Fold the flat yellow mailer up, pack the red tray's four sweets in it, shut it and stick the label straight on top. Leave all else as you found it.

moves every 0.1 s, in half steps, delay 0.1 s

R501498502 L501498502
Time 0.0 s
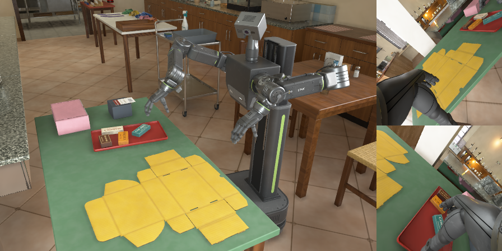C527 R461662602500600500406500466080t513490603i518589604m503590605r489590602l476588586e487604686 L552651523500600500594500534081t513510603i518411604m503410605r489410602l476412586e644602556

R501496502 L501496502
R501488502e499490498 L501488502e499490498
R502478504e500480500 L502476504e499478498
R502464504e500466500 L502464504e499464498
R502454504e499456498 L502454504e499456498
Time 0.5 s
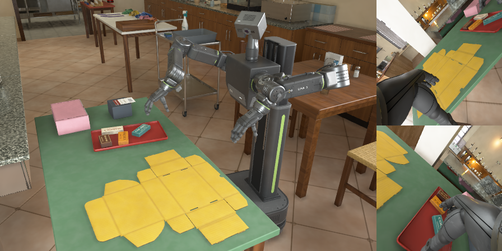C527 R461660602500600500406500466080t513490603i518589604m503590605r489590602l476588586e487602686 L552649523500600500594500534081t513510603i518411604m503410605r489410602l476412586e644601556

R501444502e501448497 L501444502e499448498
R501434502e502442499 L501434502e499446498
R501434502e502442499 L501434502e499446498
R502436504e502444499 L502436504e500446500
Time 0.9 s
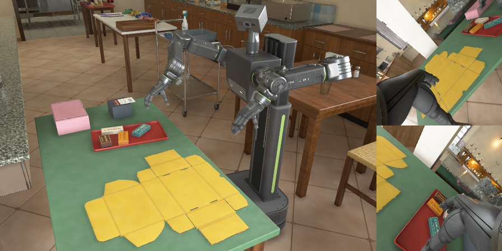C527 R461651602500600500406500466080t513490603i518589604m503590605r489590602l476588586e487594686 L552640523500600500594500534081t513510603i518411604m503410605r489410602l476412586e644592556

R502446504e500448500 L502444504e499448498
R502448504e499448498 L502448504e499446498
R501444502e499446498 L501444502e499446498
R501442502e501446497 L501442502e499444498
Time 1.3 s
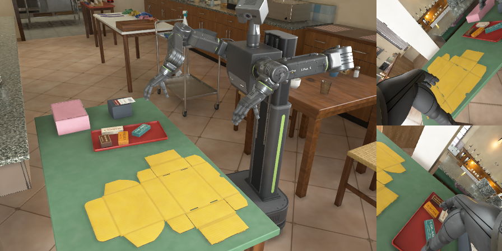C527 R461641602500600500406500466080t513490603i518589604m503590605r489590602l476588586e487584686 L552630523500600500594500534081t513510603i518411604m503410605r489410602l476412586e644583556

R501446502e501448497 L501444502e499446498
R502446504e500448500 L502446504e499448498
R502446504e500448500 L502446504e499448498
R502444504e500448500 L502444504e499446498
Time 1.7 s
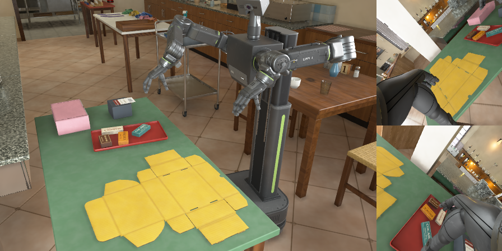C527 R461631602500600500406500466080t513490603i518589604m503590605r489590602l476588586e487574686 L552621523500600500594500534081t513510603i518411604m503410605r489410602l476412586e644573556

R502446504e501448497 L502444504e499446498
R500446504e501448497 L501446502e499446498
R499448503e501450497 L501448502e499448498
R501448502e501450497 L501448502e499450498
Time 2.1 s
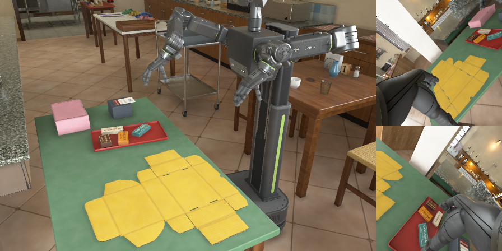C527 R461622602500600500406500466080t513490603i518589604m503590605r489590602l476588586e487565686 L552611523500600500594500534081t513510603i518411604m503410605r489410602l476412586e644564557

R501450502e501450497 L500448504e499450498
R502450504e499452498 L500450504e499450498
R502450504e499452498 L502450504e499450498
R502452504e499452498 L502452504e499450498
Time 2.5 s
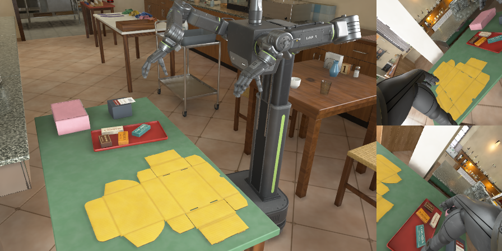C527 R461613602500600500406500466080t513490603i518589604m503590605r489590602l476588586e487556686 L552602523500600500594500534081t513510603i518411604m503410605r489410602l476412586e644555556

R502456504e498454496 L502456504e499450498
R502466504e498462496 L502464504e498456496
R502478504e498474496 L501476502e498472496
L501488502
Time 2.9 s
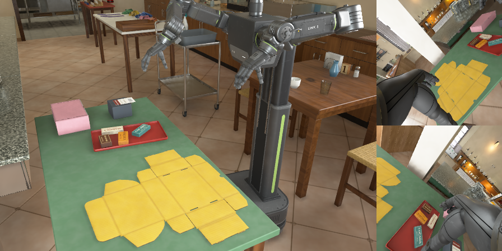C527 R461606602500600500406500466080t513490603i518589604m503590605r489590602l476588586e487548686 L552595523500600500594500534081t513510603i518411604m503410605r489410602l476412586e644546556

R501494502
hold
hold
hold
hold
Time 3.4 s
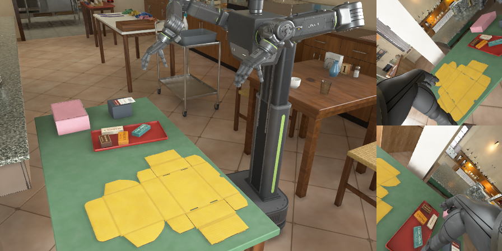C527 R461605602500600500406500466080t513490603i518589604m503590605r489590602l476588586e487547686 L552594523500600500594500534081t513510603i518411604m503410605r489410602l476412586e644545556

B502504501
B505510503
B508518504
B512526506
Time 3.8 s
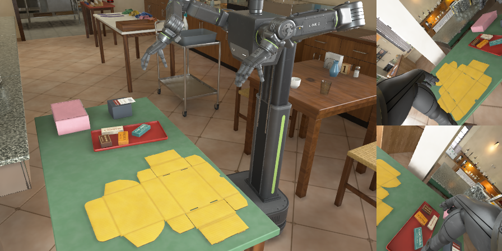C527 R461604600500600500406500466080t513490603i518589604m503590605r489590602l476588586e486547683 L553593521500600500594500534081t513510603i518411604m503410605r489410602l476412586e644545554

B516534508
B518540510
B520545512
B523550513
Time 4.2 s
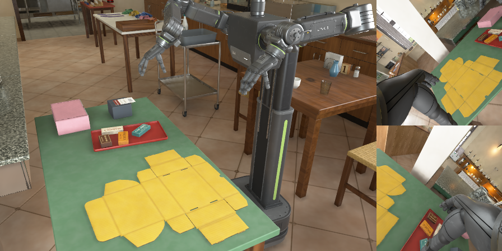C527 R461605578500600500407500463080t513490603i518589604m503590605r489590602l476588586e485547665 L555594502500600500593500537081t513510603i518411604m503410605r489410602l476412586e645545540

B525554513
B526557514
B526559515
B527560515
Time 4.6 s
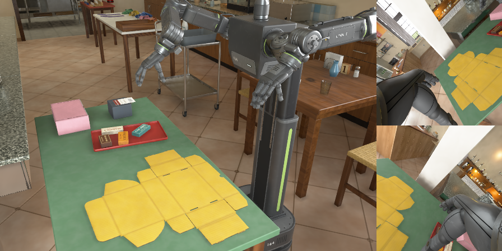C527 R462605547500600500409500460080t513490603i518589604m503590605r489590602l476588586e483547636 L560594474500600500591500540081t513510603i518411604m503410605r489410602l476412586e648545517

B527559514
B526558514
B525555514
B523551513
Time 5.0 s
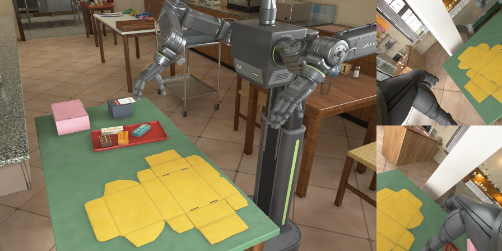C527 R466605512500600500410500456080t513490603i518589604m503590605r489590602l476588586e482546603 L566594444500600500590500544081t513510603i518411604m503410605r489410602l476412586e653545492

B521547512
B519542510
B516535509
B513528507
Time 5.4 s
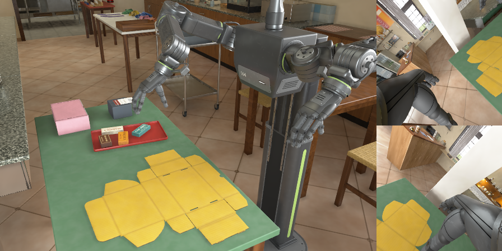C527 R469605486500600501412500453080t513490603i518589604m503590605r489590602l476588586e482546576 L572594422500600500588500548081t513510603i518411604m503410605r489410602l476412586e657545471

L500496509 B510520505
B506512503
B502505501
hold
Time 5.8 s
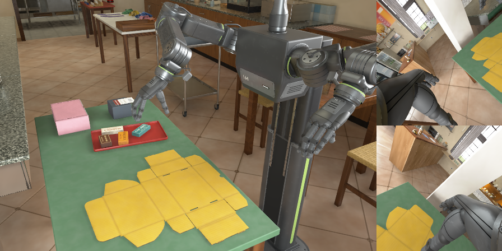C527 R470605476500600501413500451080t513490603i518589604m503590605r489590602l476588586e482546564 L574594413500600500587500549081t513510603i518411604m503410605r489410602l476412586e659545462

hold
hold
hold
hold
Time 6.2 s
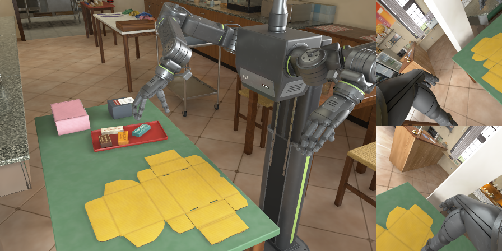C527 R471604477500600500413500451080t513490603i518589604m503590605r489590602l476588586e483546563 L574594414500600500587500549081t513510603i518411604m503410605r489410602l476412586e659545462

hold
hold
hold
Lm500501500
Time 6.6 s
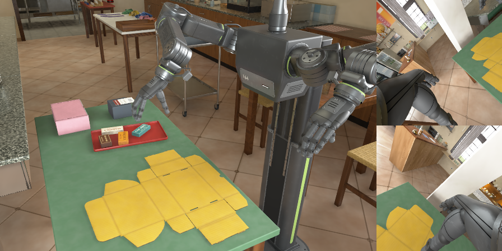C527 R471605477500600500413500451080t513490603i518589604m503590605r489590602l476588586e483546563 L574594414500600500587500549081t513510603i518411604m503410605r489410602l476412586e659545462

Li498500500m500513500r500507501l500501501
Li497500500m500540488r500532497l501517506
Li496500500m501547471r501553476l505544499
Li497500500m502537460r502548460l506553476
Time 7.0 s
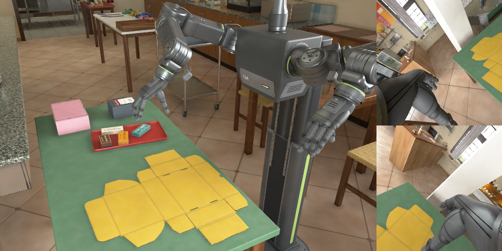C527 R471605477500600500413500451080t513490603i518589604m503590605r489590602l476588586e483546563 L574594413500600500587500549074t513510603i516411604m503437601r489429602l477421590e659545462

Li498500500m502517468r502525458l504537460
Lr500506475l501513465
Lr500500490l500501484
Lm500500498r500500496l501500496
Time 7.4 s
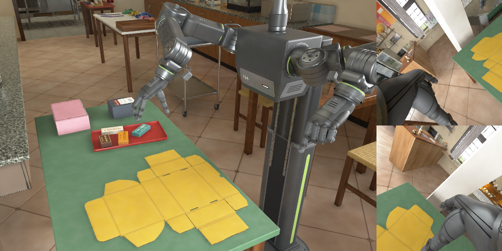C527 R471605477500600500413500451080t513490603i518589604m503590605r489590602l476588586e483546563 L574594414500600500587500549061t513511603i513411604m505463564r491467558l482467553e659545462

Rm500499500 Ll501500498
Ri498500500m500487500r500493501l500499501
Ri497500500m500460488r500468497l501483506
Ri496500500m501453471r501447476l505456499
Ri497500500m502463460r502453458l506447476
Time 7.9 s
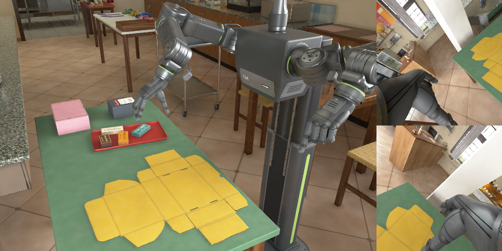C527 R471605477500600500413500451079t513490603i516589604m503574604r489580603l476584588e483546563 L574594414500600500587500549061t513511603i513411604m505463562r492467555l482467550e659545462

Ri498500500m502483468r502475461l504463460
Rr500495476
Rr500500490l500500484
Rm500500498r500500495l501501495
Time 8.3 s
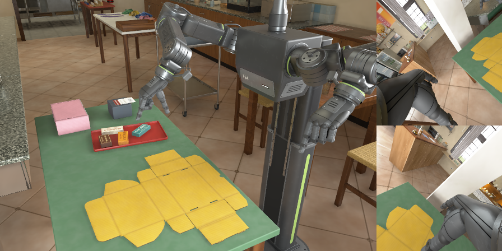C527 R471605477500600500413500451060t513489603i513589604m505537564r491534561l482532556e483546563 L574594414500600500587500549061t513511603i513411604m505463562r492467555l482467550e659545462

R504500503499500498500r501500498
R508506502498500492500r501500499
R520518503494502481500r500500499l500500499
R535532502489504463500e485526510
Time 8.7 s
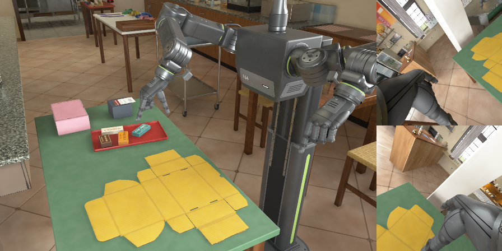C527 R471605477502600500413501451061t513489603i513589604m505537562r492534556l483533551e483547563 L574594414500600500587500549061t513511603i513411604m505463562r492467555l482467550e659545462

R552542499484508445500e480538518
R567544498476512426500e474552523
R580540496472518411500e469568535
R583526494466524395500e467578545
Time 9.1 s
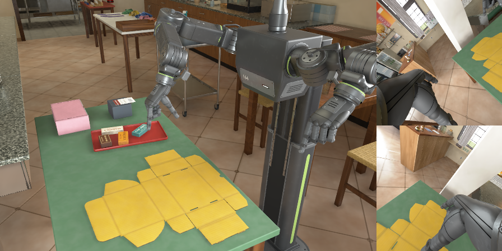C527 R480611476530595491414523454061t513489603i513589604m505537562r492534556l482533550e479553566 L574594414500600500587500549061t513511603i513411604m505463562r492467555l482467550e659545462

R579506491460534380500e469592551
R561480490456548369500e472602565
R527458490455560358500e478612573
R478446498457574353500e487614585
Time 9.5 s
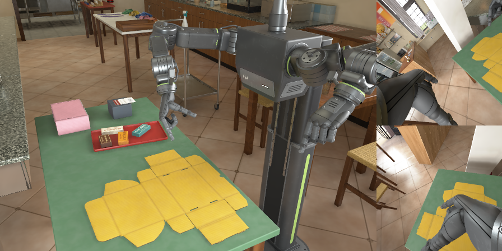C527 R495613473577552464436565459061t513489603i513589604m505537562r492534556l482533550e474567575 L574594414500600500587500549061t513511603i513411604m505463562r492467555l482467550e659545462

R422448511460588346500e498618592
R362468536467602343500e509618604
R312504568474612339500e521612611
R279558608483620339500e535604620
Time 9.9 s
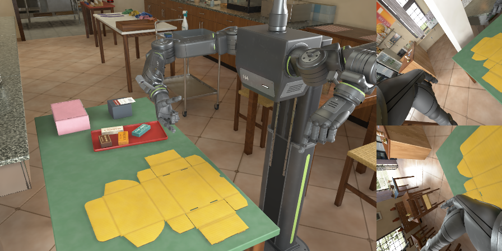C527 R485601472557471423490590458061t513489603i513589604m505537562r492534556l482533550e472586590 L574594414500600500587500549061t513511603i513411604m505463562r492467555l482467550e659545462

R270616651493626340500e546590623
R288672697506626342500
R329716735517624346500
R387736759523620349500e566540619
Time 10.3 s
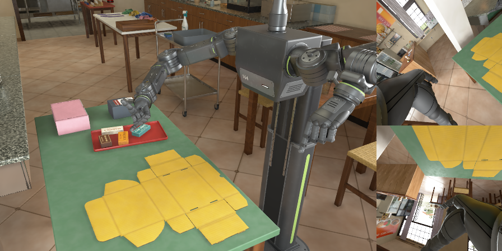C527 R444616494455459421536573442061t513489603i513589604m505537562r492534556l482533550e479601611 L574594414500600500587500549061t513511603i513411604m505463562r492467555l482467550e659545462

R441720744523610358500e559528593
R480676681516596366500e537522548
R506622604507580378500e514520504
R526582540497564386500e498522476
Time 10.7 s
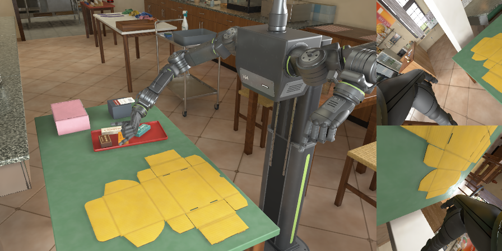C527 R427656535410532469543545421061t513489603i513589604m505537562r492534556l482533550e489607628 L574594414500600500587500549061t513511603i513411604m505463562r492467555l482467550e659545461

R545554503494552392500e493522465
R560532486490540398500e492520464
R567512477488528406500
R567496473487520416500
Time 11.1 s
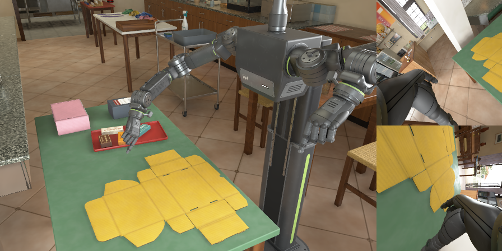C527 R434670540444582495533517407061t513489603i513589604m505537562r492534556l482533550e488611623 L574594413500600500587500549061t513511603i513411604m505463562r492467555l482467550e659545461

R563486473485514426500
R555480472486508437500
R544478476487506450500
R533480482490502465500
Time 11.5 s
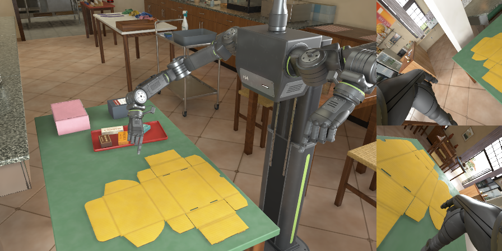C527 R446669535486599491527495404061t513489603i513589604m505537562r492534556l482533550e487613619 L574594414500600500587500549061t513511603i513411604m505463562r492467555l482467550e659545461

R522484490494502476500
hold
hold
hold
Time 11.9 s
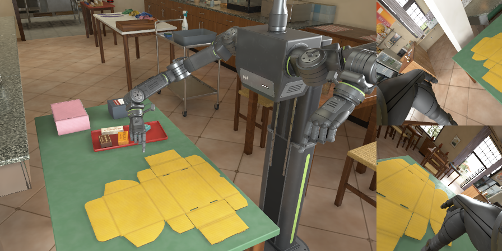C527 R451666532503599487523487404061t513489603i513589604m505537562r492534556l482533550e487614617 L574594414500600500587500549061t513511603i513411604m505463562r492467555l482467550e659545461

hold
hold
hold
R504498503
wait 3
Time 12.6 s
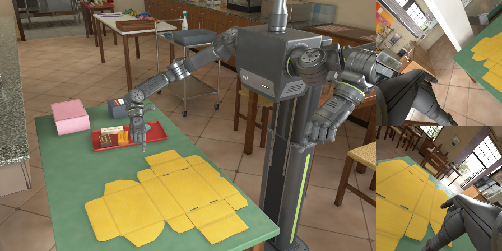C527 R451666532503599487523486404061t513489603i513589604m505537562r492534556l482533550e487614617 L574594414500600500587500549061t513511603i513411604m505463562r492467555l482467550e659545461

R501506502t500502501i500498501 L469520501510516490500t500498500i500502500
R501514502t500504501i500496501 L435544501521532480500t500495502i500505502
R500524500t500515503i500485503m500500498r500500498l500500499 L401576506530548475500t500480504i500520504m500500498r500499498l500500498
R499532498t500504501i500497501m500499500r500501500l501500500 L385598514532558480500t500494501i500506501m500501500r500499500l500499500
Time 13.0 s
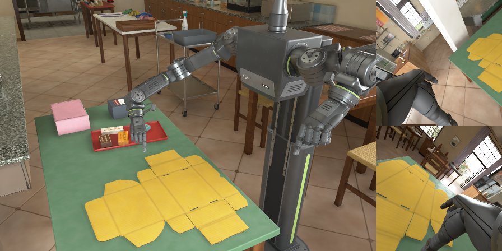C527 R452667533503599487523486404058t513491604i513587605m505537562r492534556l482533550e487614617 L570597414505600505591493541058t513509604i513413604m505463562r492467555l482467550e655547454

R498536501t500505499i500496497r500500501l500500501 L384608524530560488500t500496500i500503500m500500501l500500501
R501536502t500504493i500496491m500500501r500500501l500500501 L390610532529558498500t500495500i500504500m500500499r500500499l500500499
R502536504498500501500t500507489i500490487 L401606540522552506500t500503498i500498496m500500501r500500501l500501500
R503536505t500508487i500490488 L410606544518548516500t500499494i500501493
